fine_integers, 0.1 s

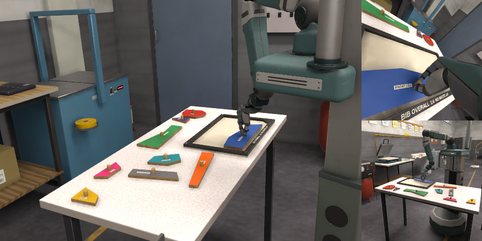R 409 -139 843, 4 -1 -100, 91 -41 4, 1, tips 16 36 124, 16 59 125, 7 45 63. Base. Camera -429 985 1369, 70 -64 -32, -69 -72 -5
40856,-13917,84268,26161,16833,397,115,1632,3583,12416,1602,5903,12533,651,4493,6295,0,0,0

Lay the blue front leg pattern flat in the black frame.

40521,-13838,83556,26182,16810,393,10,1698,4573,12118,1764,4952,12229,648,4494,6283,0,0,0
